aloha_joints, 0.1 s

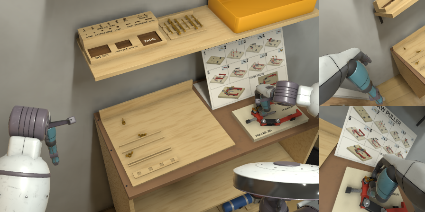R joints 138 75 -98 127 56 -78 75, 688 -365 53, 7 -1 -100, 94 -34 7, 5, tips 24 40 133, 27 76 135, 9 55 83. L joints 145 80 -71 106 87 -92 26, 643 495 317, 0 0 -100, -100 0 0, 119, tips 22 14 152, 30 -130 154, 6 -130 154. Torso joints 282. Base. Camera -136 444 1195, 64 -26 -72, -40 -92 -2
[2.528, 1.390, -1.232, 1.850, 1.525, -1.613, 0.451, 1.00, 0.022, 0.014, 0.152, 0.030, -0.130, 0.154, 0.006, -0.130, 0.154, 2.411, 1.314, -1.714, 2.209, 0.971, -1.357, 1.317, 0.04, 0.024, 0.040, 0.133, 0.027, 0.076, 0.135, 0.009, 0.055, 0.083, 0.282, 0.000, 0.000, 0.000]

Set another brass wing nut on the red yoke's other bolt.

[2.528, 1.390, -1.232, 1.850, 1.525, -1.613, 0.451, 1.00, 0.022, 0.014, 0.152, 0.030, -0.130, 0.154, 0.006, -0.130, 0.154, 2.413, 1.314, -1.711, 2.209, 0.975, -1.360, 1.314, 0.04, 0.024, 0.040, 0.134, 0.026, 0.076, 0.135, 0.009, 0.055, 0.090, 0.282, 0.000, 0.000, 0.000]
